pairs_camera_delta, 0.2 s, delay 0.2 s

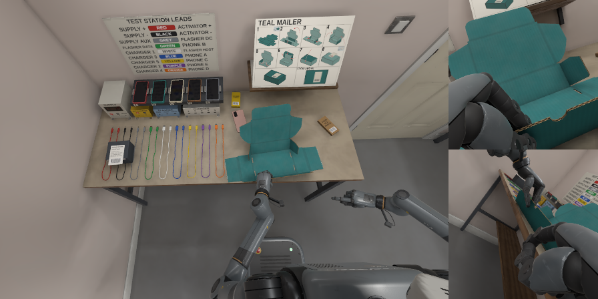R 603 259 1064, -30 25 92, -88 -44 -17, 0, tips 35 78 95, 30 110 121, 6 40 64, -13 38 59. L 237 146 1095, 41 0 91, 12 99 -6, 0, tips 17 -37 123, 24 -50 125, 6 -50 124, -13 -50 121. Base. Camera 1940, -3 -41 -91

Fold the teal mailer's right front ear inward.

R: position x=+0 y=+0 z=+0 thumb thumb_x=+1 thumb_y=+1 thumb_z=+0 index index_x=+0 index_y=+0 index_z=+0 middle middle_x=+0 middle_y=+0 middle_z=+0 ring ring_x=+0 ring_y=+0 ring_z=+0 | L: position x=+23 y=+23 z=-11 rotation rx=-4.6 ry=+1.2 rz=+1.9 thumb thumb_x=+7 thumb_y=-38 thumb_z=-22 index index_x=-2 index_y=+24 index_z=-13 middle middle_x=+0 middle_y=+12 middle_z=-7 ring ring_x=+1 ring_y=+7 ring_z=-3 | base forward=+0 left=+0 turn_left=+0.0
